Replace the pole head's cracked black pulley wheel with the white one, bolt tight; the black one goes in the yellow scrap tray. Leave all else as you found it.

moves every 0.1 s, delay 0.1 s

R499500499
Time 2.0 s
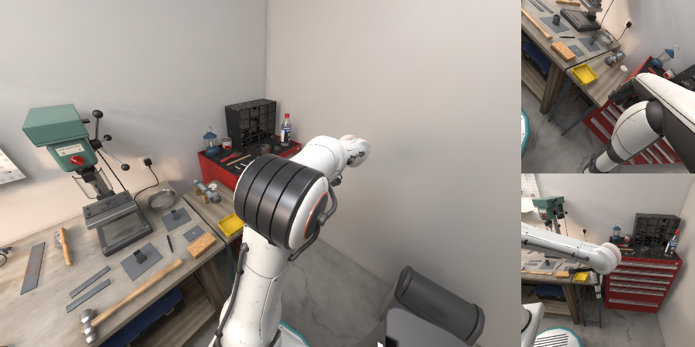C534 R538625382500600500414500551136t521485675i530648677m506649678r482650673l460647646e505539292 E440534

B499496497
R499499500 B498486491
B495473482
B493460474
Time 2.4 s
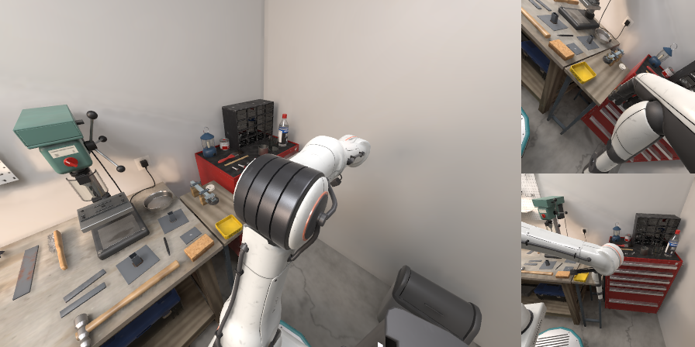C534 R538625383500600500414500551136t521485675i530648677m506649678r482650673l460647646e504539291 E440534

B491451467
B489445462
B488441460
B488441460
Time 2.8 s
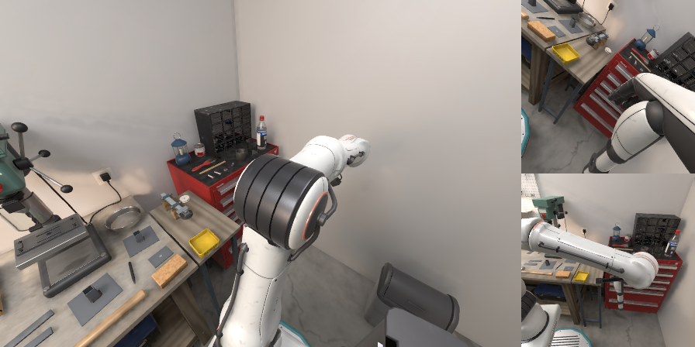C534 R538625382500600500414500551136t521485675i530648677m506649678r482650673l460647646e503539289 E440534

B489444461
B490450466
B492460473
B495471480
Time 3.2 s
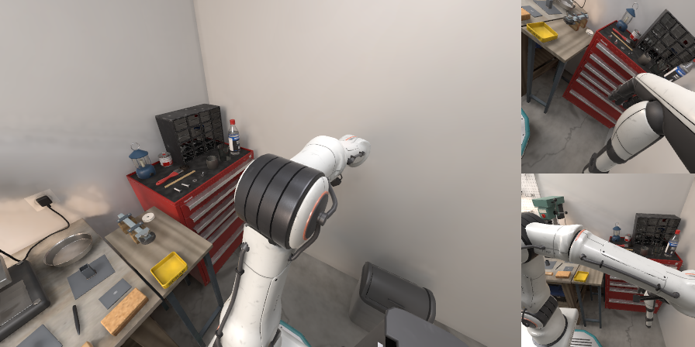C534 R538625382499600499414500551136t521484675i530648677m506649678r482650673l460647646e503539290 E440534

R498499498 B497484488
hold
hold
hold
